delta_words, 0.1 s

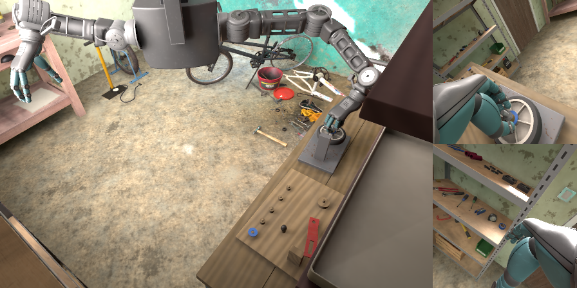R -561 479 757, 12 99 -8, -49 -1 -87, 96, tips 15 -12 123, 21 106 124, 4 106 125, -13 107 122. L 421 790 865, 0 100 2, 88 -1 47, 24, tips 15 -27 124, 24 -67 125, 6 -66 125, -10 -40 66. Base. Camera 882, -4 70 71, 100 6 0

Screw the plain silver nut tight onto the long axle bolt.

R right 0 tipaway 0 L away 1 tipnear 1 ccw 27t500500500i500500500m499500500r500500499 B500500500
